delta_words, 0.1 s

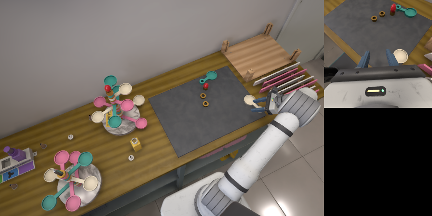R 446 1072 596, -66 70 25, 35 0 94, 48. Base. Camera 1193, -4 87 48, 100 5 0

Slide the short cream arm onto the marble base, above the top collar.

R right 49 down 19 away 20 cw 5
